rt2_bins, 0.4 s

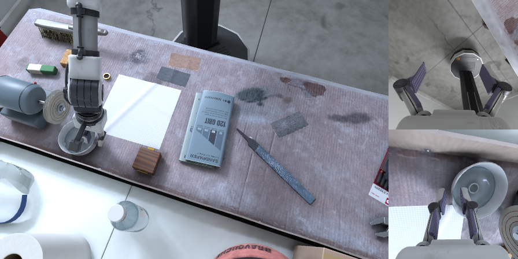R 577 -724 942, 4 -29 -95, -60 -77 21, 26. L 680 247 1177, 0 0 -100, 0 -100 0, 96. Camera 956 -575 1664, -35 16 -92, 45 89 -1

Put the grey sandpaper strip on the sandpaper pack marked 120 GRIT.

0 130 147 162 129 127 130 184 128 128 128 128 128 128 0
